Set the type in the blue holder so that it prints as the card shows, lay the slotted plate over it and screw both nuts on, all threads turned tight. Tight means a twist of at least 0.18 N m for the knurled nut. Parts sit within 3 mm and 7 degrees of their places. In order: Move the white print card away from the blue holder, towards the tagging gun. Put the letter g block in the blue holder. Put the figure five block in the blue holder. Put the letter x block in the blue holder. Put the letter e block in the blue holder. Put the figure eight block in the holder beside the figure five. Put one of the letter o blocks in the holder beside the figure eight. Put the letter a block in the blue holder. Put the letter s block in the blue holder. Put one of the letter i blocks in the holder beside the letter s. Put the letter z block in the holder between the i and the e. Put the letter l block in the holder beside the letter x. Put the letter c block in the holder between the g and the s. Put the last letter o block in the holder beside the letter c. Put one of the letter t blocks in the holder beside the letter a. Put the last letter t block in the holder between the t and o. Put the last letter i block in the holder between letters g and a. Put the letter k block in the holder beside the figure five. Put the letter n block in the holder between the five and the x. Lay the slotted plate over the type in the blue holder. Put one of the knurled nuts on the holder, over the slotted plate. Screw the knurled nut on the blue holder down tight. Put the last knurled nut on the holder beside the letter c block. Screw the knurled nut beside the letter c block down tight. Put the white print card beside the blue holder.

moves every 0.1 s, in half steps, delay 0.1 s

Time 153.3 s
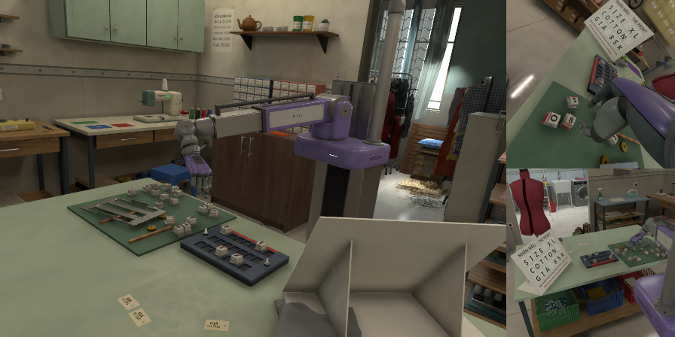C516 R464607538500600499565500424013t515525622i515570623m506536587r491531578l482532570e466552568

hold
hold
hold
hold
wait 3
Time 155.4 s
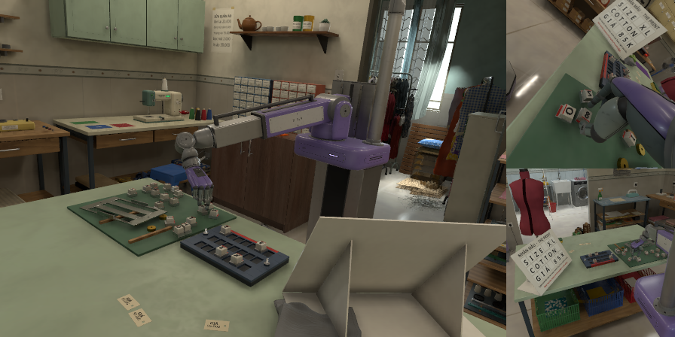C516 R465619540500600500567500426013t515525622i515570623m506536587r491531578l482532570e466562569

R500510500
hold
hold
Rt500503500i500498500
Rt500505500i500497500
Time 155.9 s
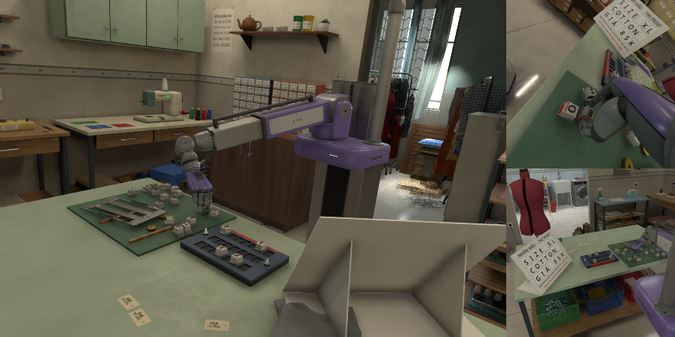C516 R465621540500600500567500426013t515525622i515570623m506536587r491531578l482532570e466565569

Ri500496500
Rt500504500i500496499
Rt500504500i500495499
Rt500499500i500497500
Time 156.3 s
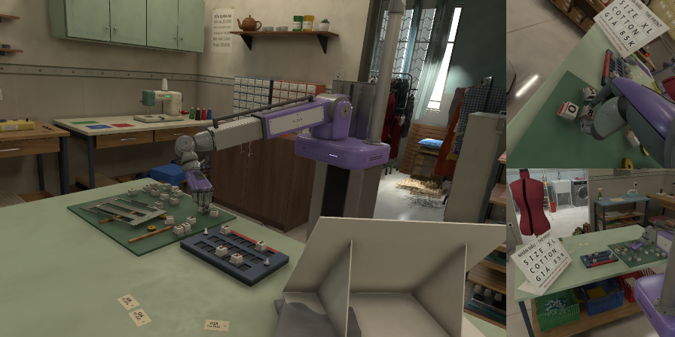C516 R465621540500600500567500426007t515529622i515566623m506536587r491531578l482532570e466565569

Rt500502499i500501500
Rt500506498i500497500m500499496r500499496l501500497
R500490503m500498496l501499496
R501474501t501507499i501494499m500498496r500499496
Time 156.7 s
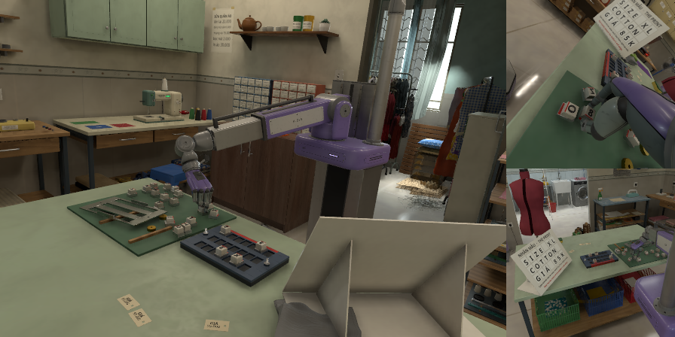C516 R465621540500600500567500426005t515530621i515566623m506536585r492531577l482532569e466565569

R501456501m501498496r500499496l501499496
R501440501m501498496r500499496l501500496
R500446503m500499496r500499496
R501472501t500506498m500499497r500499496l501500498
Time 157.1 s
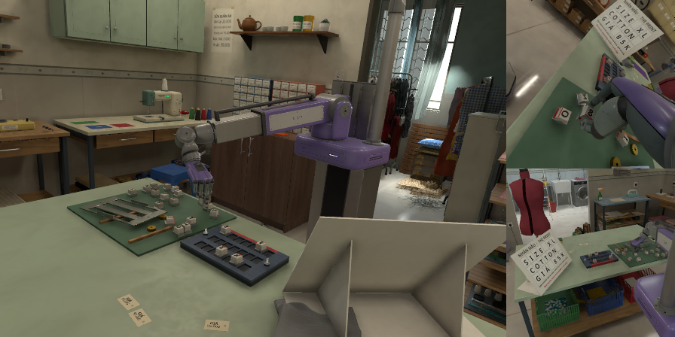C516 R465611540500600500567500426003t515531622i516565623m507533580r492530572l483531563e466558569

R500492500
Rm500500497r500500497
hold
R503496500500502500500
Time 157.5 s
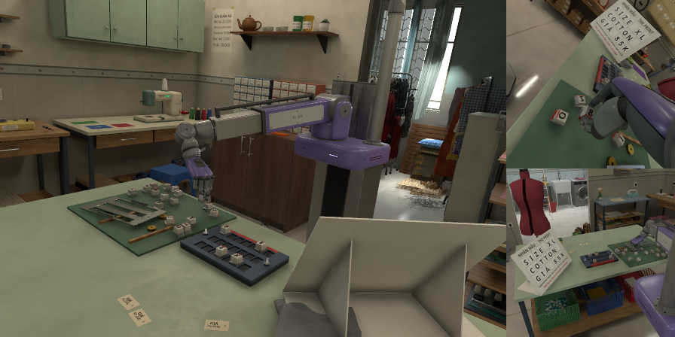C516 R465609540500600500567500426003t515531622i516565623m507533577r492529570l483531561e466555569

R508484491500508500500
R519470477499516499500
R538470453499532499500
R556480431500548500500
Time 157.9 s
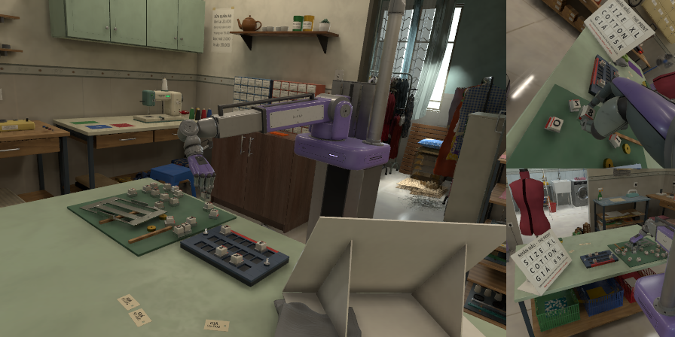C516 R468606536500600500560500420003t515531622i516565623m507533576r492529569l483531561e469552568

R570490414500560500500
R576494404499566501500
R579496401499570501500
R579498401499570501500
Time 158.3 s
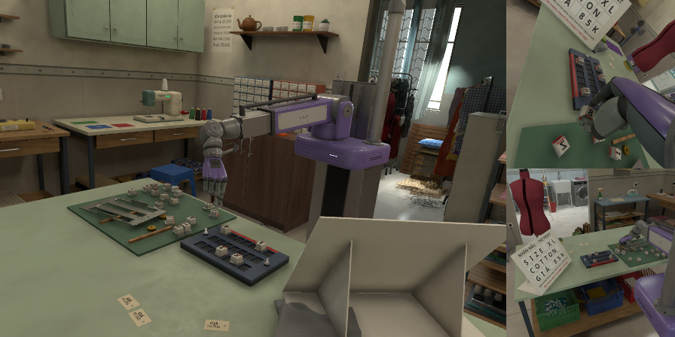C516 R482604518500600501521501402003t515531622i516565623m507533576r492529569l483531561e489550560

R579498401499570501500
R581498400499570501500
R581500400496570501500
R578504400496568501500
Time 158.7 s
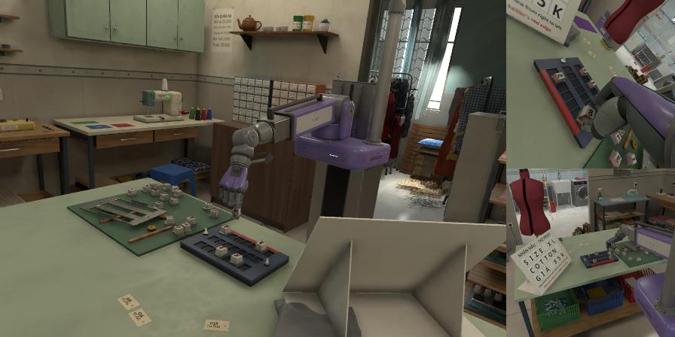C516 R498604497501600502471502404003t515531622i516565623m507533576r492529569l483531561e514549546

R564522417497556503500
R549542439499542501500
R528548468499524501500
R511542489
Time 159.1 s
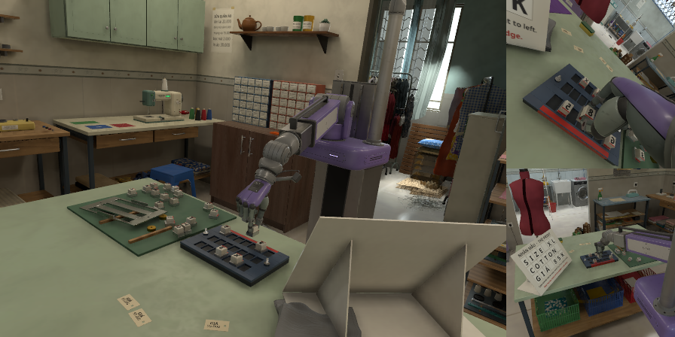C516 R510610481501600501439501421003t515531622i516565623m507533576r492529569l483531561e534554529

R501524501
R500508503
hold
hold
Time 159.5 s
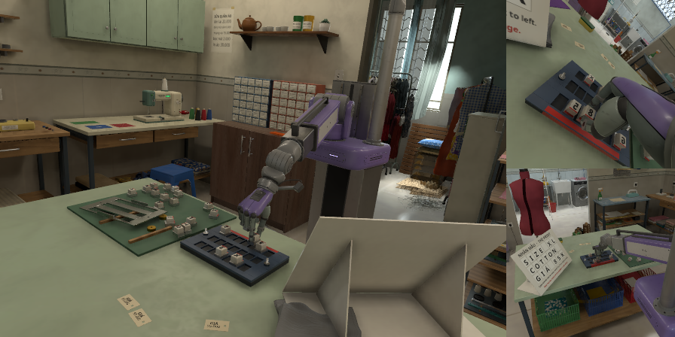C516 R511615481500600500438500422003t515531622i516565623m507533576r492529569l483531561e536559527

Rt502506498r500500498
hold
hold
hold
hold
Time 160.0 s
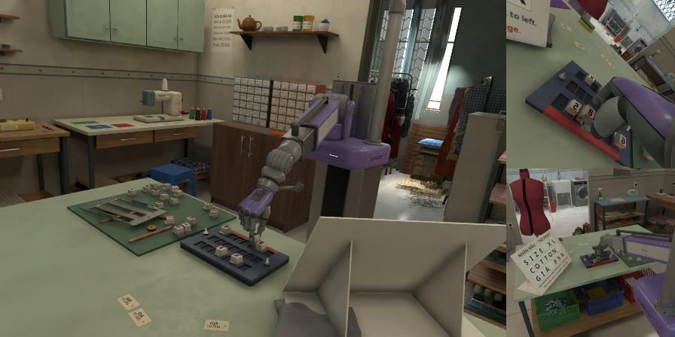C516 R511615481500600500438500422003t516531622i516565623m507533576r492529569l483531561e536559527

R499498501
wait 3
R499502504500498500500
R497508503
R499510501
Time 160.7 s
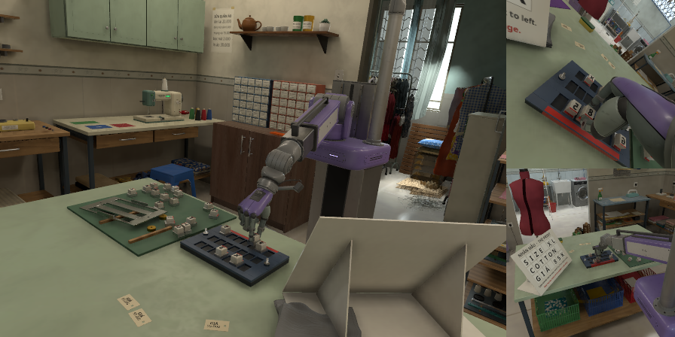C516 R511615481500600500438500422003t516531622i516565623m507533576r492529569l483531561e536559527

R501508501t499506499
R500506503
R500506503
R499506501
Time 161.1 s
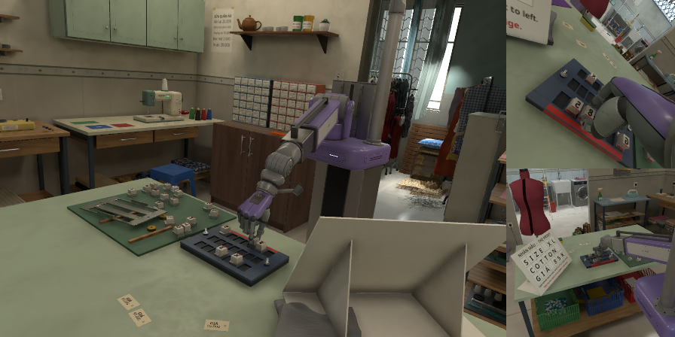C516 R511618481500600500438500421003t515531622i516565623m507533576r492529569l483531561e536561527

R500506503
hold
hold
hold
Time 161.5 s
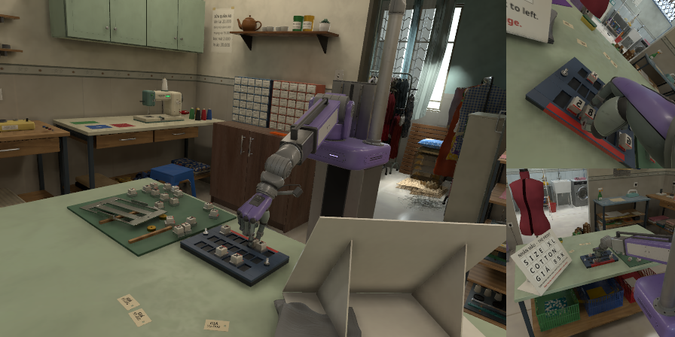C516 R511619481500600500438500421003t515532622i515566623m507533576r492529569l483531561e536562527

Rt500502499i500497499r500500499
Rt500499500i500499500r500500499l500500499
Ri500501500r499500500l499500500
Rt500499500r499500500l500500501
Rt500499500i500501500r500500501l500500501
Rt500498500i500501500r501500500l501500500
Rt500496500i500504500
Rt500497500i500504500
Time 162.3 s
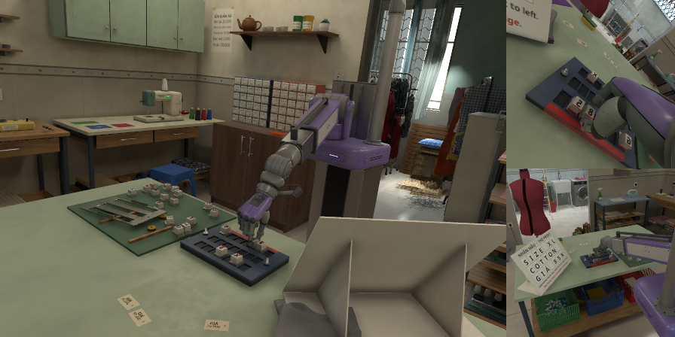C516 R511619481500600500438500421006t515530622i515568623m507533576r492529570l482531561e536562527

Rt500497500i500503500m500500501r500500501l500500501
Rt500497500i500501500m500500505r499500503l500501504
R499496501i500499500m500502507l500501505
Rm500502507r499501503l500501505
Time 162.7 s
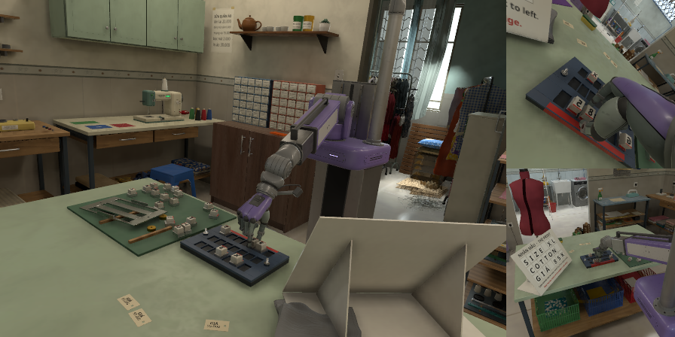C516 R511619481500600500438500421011t515526622i515572623m507533577r492529571l483531562e536562527

Rm500503506r500501503l499501504
Rm500501503r500501503l500501502
R500492503m499501503r500501503l500501502
R500486503l500501502
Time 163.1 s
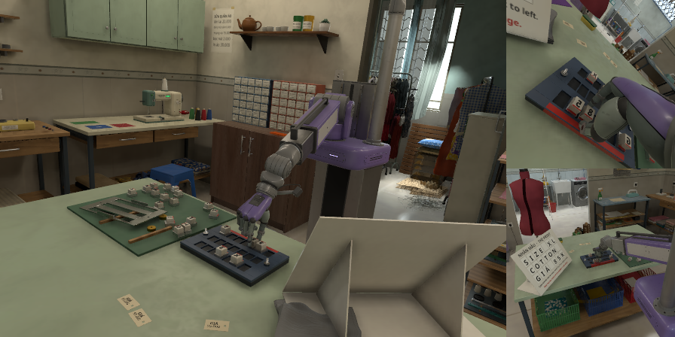C516 R511619481500600500438500421013t515525622i516571623m507536585r492530575l482532567e535562527

R500476503l500500503
R499466501l500500503
R497456506500502500500l500500501
R493450513500508500500l500500501
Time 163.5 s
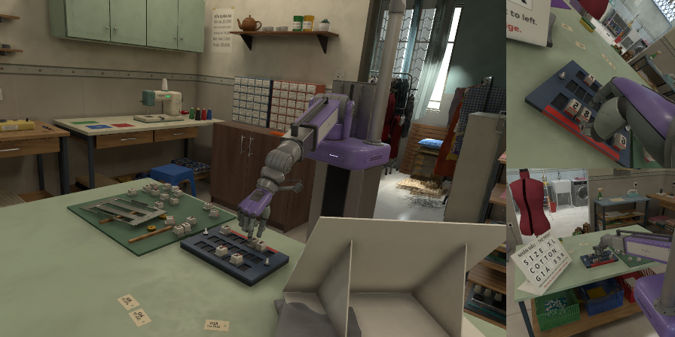C516 R511614481500600500438500421013t515525622i516571623m506536587r492531578l482532570e536558527

R481450534500522500500
R464454563500540500500
R449466590500558500500
R438482607500570500500
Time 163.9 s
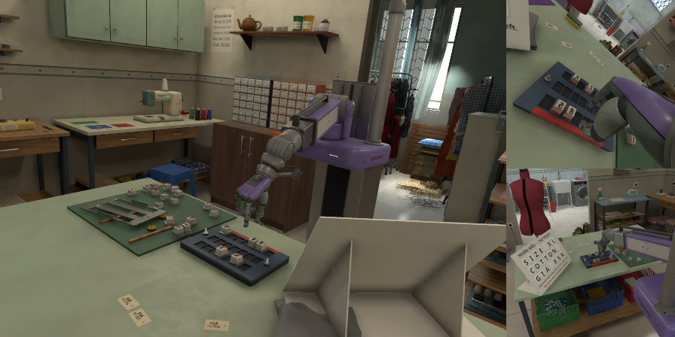C516 R507605487500600500427500432013t515525622i516571623m506536587r492531578l482532570e536550531

R432494615500576500500
R431498617501578501500
R432500618501578501500
R431500620501580501500
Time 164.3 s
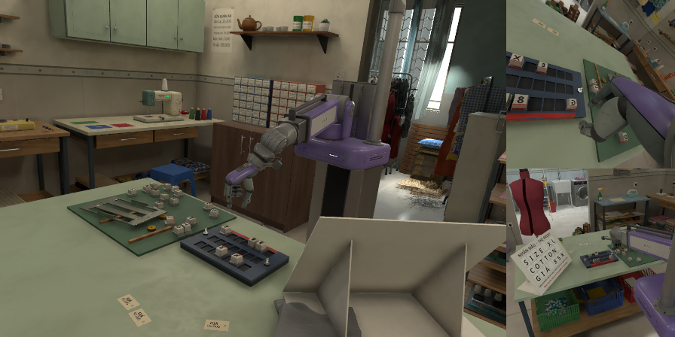C516 R494602510501600499403501477013t515525622i516571623m506536587r492531578l482532570e532548542

R429500618503578500500
R431500617504578501500
R435508610504574501500
R445520597503566500500
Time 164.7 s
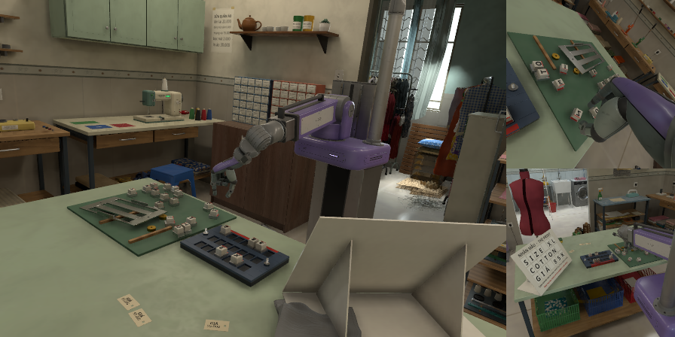C516 R480602534501600499405501532013t515525622i516571623m506536587r492531578l482532570e522548549

R459534571503548500500
R477540541503528500500
R489534517
R496518507501504501500
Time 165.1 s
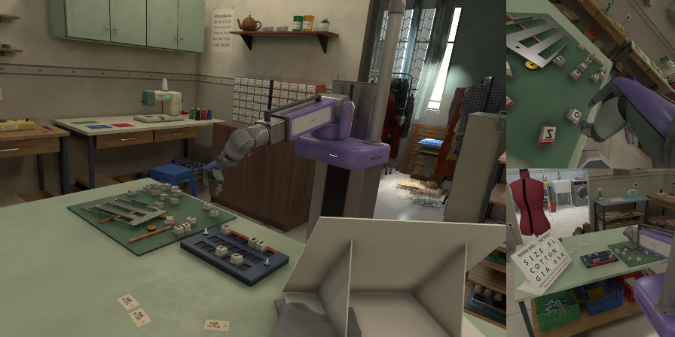C516 R471609549501600499422501563014t515525622i516571623m506536587r492531578l482532570e512553552

hold
R501498501
hold
hold
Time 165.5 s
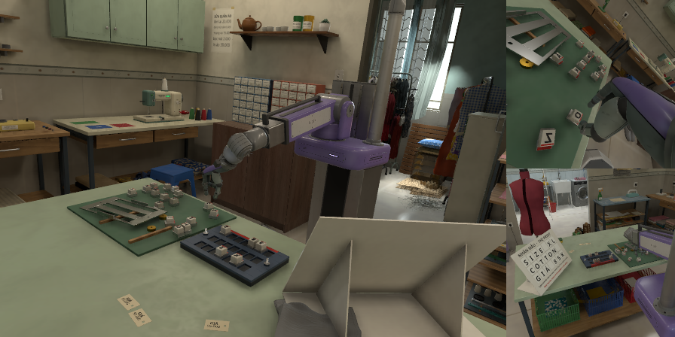C516 R470611549500600500423500564014t515525622i516571623m506536587r492531578l482532570e511555552

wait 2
R494514497500498500500
R490530496
R493538496
R497536500
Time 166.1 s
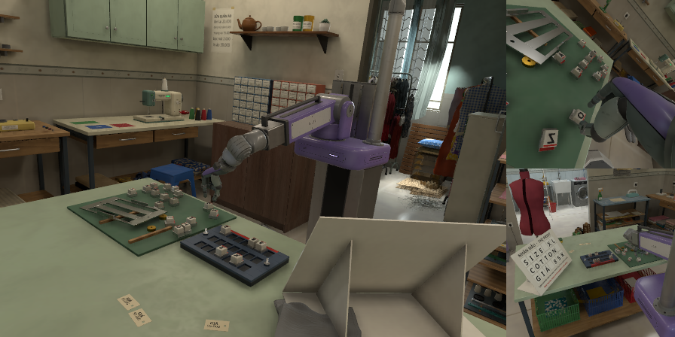C516 R469614549500600500423500563014t515525622i516571623m506536587r492531578l482532570e510558552

R501528501
R500520503
R501510501
hold
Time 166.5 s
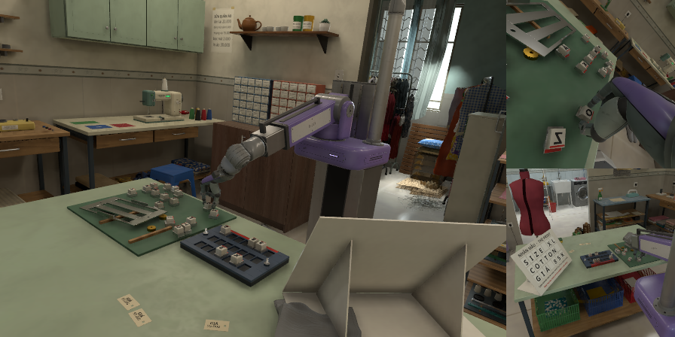C516 R469620548500600500423500563014t515525622i516571623m506536587r492531578l482532570e510563551

hold
R499498501t500502500
Rt500505500i499497500
Rt500505500i500493500
Rt500505500i500496500
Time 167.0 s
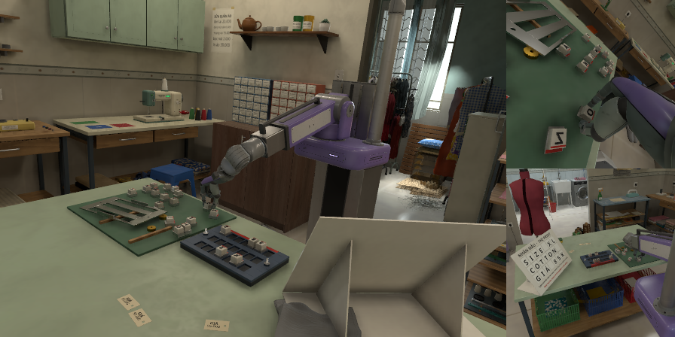C516 R469621548500600500423500563011t515527622i515570623m506536587r492531578l482532570e510564551

Rt500504500i501495500
Rt500503499
Rt501506498i501494499m501499497r500499497l501500498
Rm501498496r500499496l502499496
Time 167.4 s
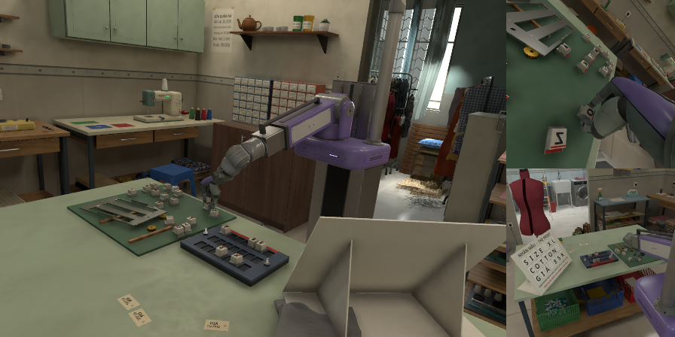C516 R469621548500600500423500563004t515531622i516565623m506536587r492531578l482532570e510564551

R500496503t500506498i500494499m501498496r500499496
R500482503m500498496r500499496l501499496
R501464501m500498496r500499496l501499496
R501446501t501505499i501494499m500499496r500499496l501500497
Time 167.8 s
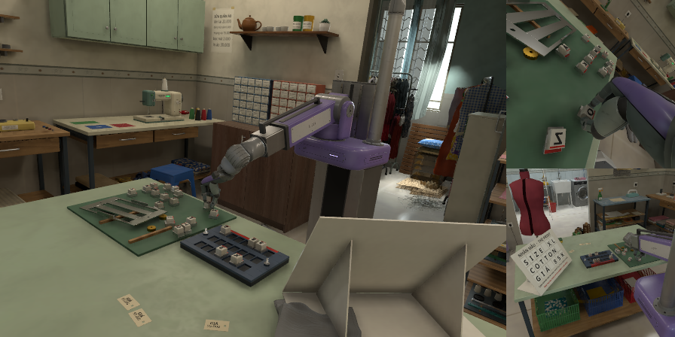C516 R469620549500600500423500563002t515532622i515564622m507534582r492530574l483531566e510563551

R499442501
R499458501t501506498m500500497r500500497l501500499
hold
hold
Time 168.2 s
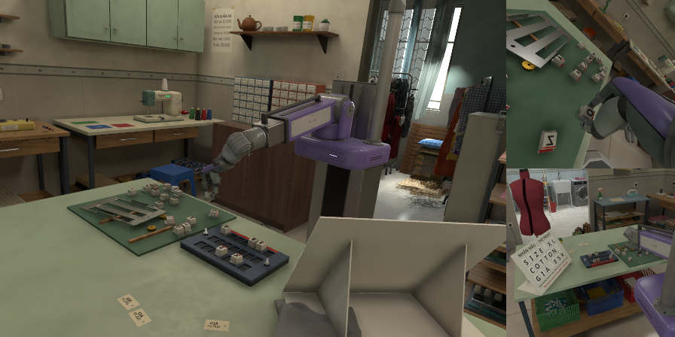C516 R469610549500600500423500563002t515531622i516563622m507533578r492529571l483531562e510554552

Rm500500498r500500497
hold
hold
R506484489
R512470473
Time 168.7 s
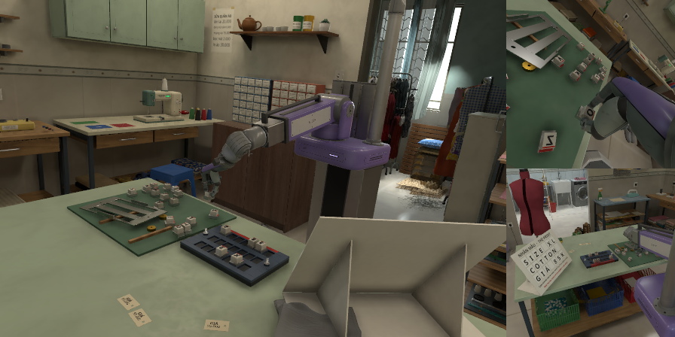C516 R469609548500600500423500563002t515531622i516563622m507533575r492529569l483530561e510554552

R522470449
R532480425
R541490403
R548496393
